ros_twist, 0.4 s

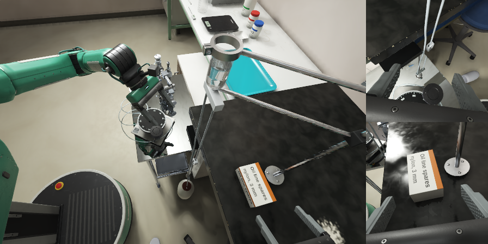R 825 -197 885, 4 82 -57, 100 -5 0, 106. L 581 189 891, 46 -49 -74, -73 -68 0, 84. Camera 549 -134 1381, 16 48 -86, 97 -24 5

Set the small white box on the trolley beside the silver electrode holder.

right_twist: {linear: {x: 0.000, y: 0.000, z: 0.000}, angular: {x: 0.00, y: 0.00, z: 0.00}}
right_gripper: {position: 0.106}
left_twist: {linear: {x: -0.064, y: -0.052, z: 0.055}, angular: {x: -0.22, y: -0.16, z: -0.63}}
left_gripper: {position: 0.101}
